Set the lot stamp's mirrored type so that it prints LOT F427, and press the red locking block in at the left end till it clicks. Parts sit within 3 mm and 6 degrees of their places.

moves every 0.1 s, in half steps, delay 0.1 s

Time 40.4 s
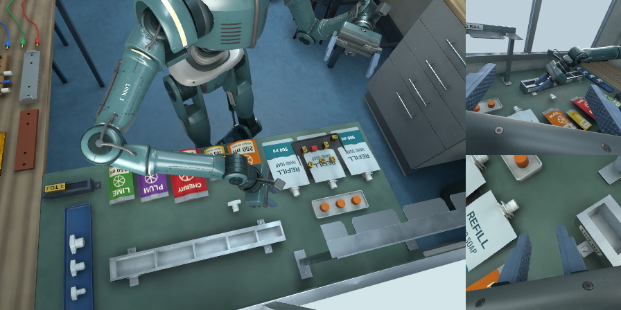C564 R547699310561579493490499401032e441641319 L588633383458506409409498542110e592687478

R554502530500460500500
R554502532500460500500
R552502532498460500500
R552504534498460500500
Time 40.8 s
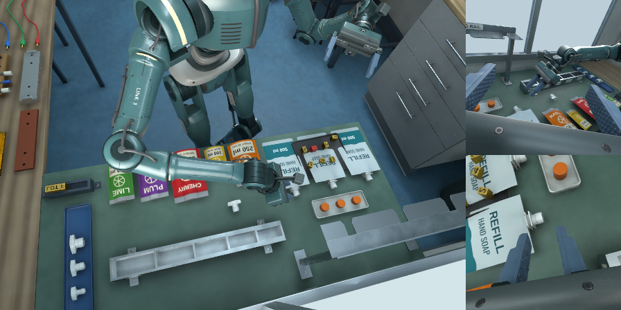C564 R558700316560579511518500402032e452643317 L588633383458506409409498542110e592687478

R550504534498460500500
R550504534500460502500
R550504536500460502500
R550504538500460500500
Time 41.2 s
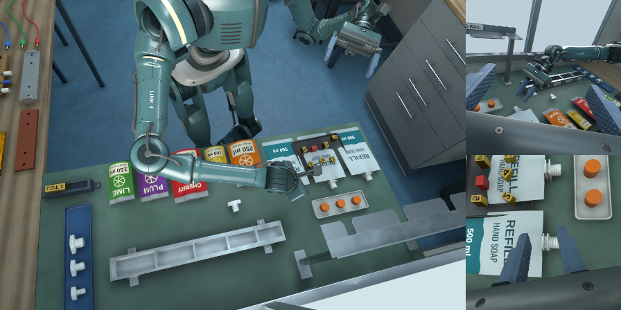C564 R569701323554580527545499411032e466646317 L588633383458506409409498542110e592687478

R548504538498460498500
R546504538498460500500
R546506538500462500500
R546508540500462500500
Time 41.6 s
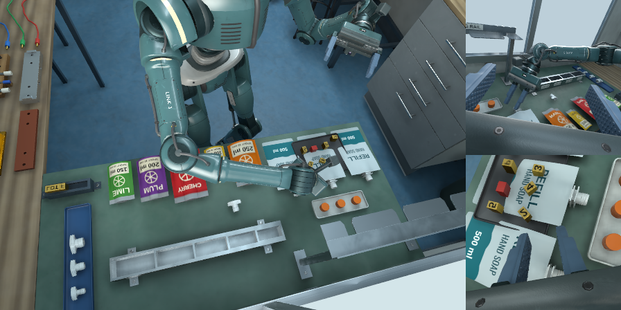C564 R579702331544580541569499428032e482648320 L588633383458506409409498542110e592687478

R544512542498462500500
R544518542498462500500
R540526540500466500500
R530530534500476500500
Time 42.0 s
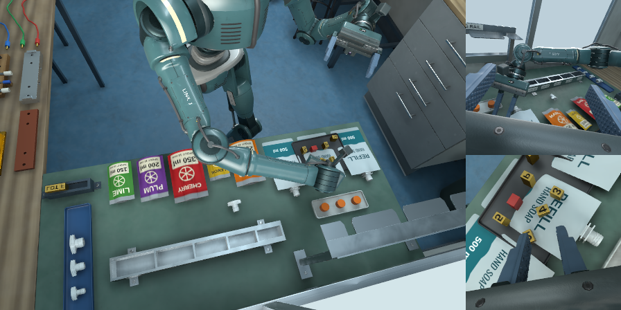C564 R589704339531580551586499450032e500648327 L588633383458506409409498542110e592687478

R518524524498486500500
R508516512498494500500
R504508502
hold
